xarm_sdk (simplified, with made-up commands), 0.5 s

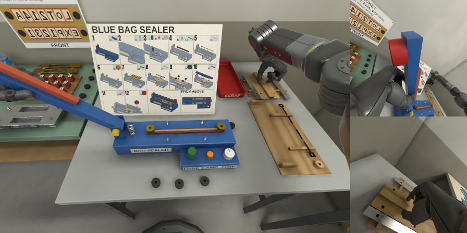R 681 -439 39, 0 -1 -100, 1 -100 1, 14, tips 15 26 124, 15 67 125, 6 44 74, -10 40 66, -22 39 60. L 432 269 243, -3 -99 -17, -100 3 0, 16, tips 15 -25 124, 15 -66 126, 6 -45 62, -10 -43 55, -22 -41 51. Base. Head -4 40. Camera 168 -5 445, 63 -5 -77, -7 -100 1
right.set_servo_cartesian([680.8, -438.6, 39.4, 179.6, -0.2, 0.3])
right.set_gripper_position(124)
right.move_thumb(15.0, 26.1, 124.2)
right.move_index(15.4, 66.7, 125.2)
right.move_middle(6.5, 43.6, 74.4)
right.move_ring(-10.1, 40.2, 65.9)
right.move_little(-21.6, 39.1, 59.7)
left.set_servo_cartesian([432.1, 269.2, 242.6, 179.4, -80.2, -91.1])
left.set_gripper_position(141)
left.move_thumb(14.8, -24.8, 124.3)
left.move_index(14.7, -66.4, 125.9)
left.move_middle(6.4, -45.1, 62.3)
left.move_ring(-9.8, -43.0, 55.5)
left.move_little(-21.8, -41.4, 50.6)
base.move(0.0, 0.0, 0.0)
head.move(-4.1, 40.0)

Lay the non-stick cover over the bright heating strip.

right.set_servo_cartesian([680.9, -439.0, 29.3, 179.6, -0.2, 0.4])
right.set_gripper_position(127)
right.move_thumb(15.2, 25.9, 124.3)
right.move_index(15.3, 67.1, 125.2)
right.move_middle(6.4, 43.6, 74.2)
right.move_ring(-9.5, 39.9, 66.0)
right.move_little(-21.2, 39.1, 60.3)
left.set_servo_cartesian([432.1, 269.4, 243.0, 179.2, -80.2, -91.0])
left.set_gripper_position(10)
left.move_thumb(17.5, -39.7, 120.5)
left.move_index(16.8, -50.8, 121.6)
left.move_middle(6.4, -45.2, 62.3)
left.move_ring(-9.9, -43.2, 55.1)
left.move_little(-21.4, -41.4, 50.6)
base.move(0.1, -0.1, 0.0)
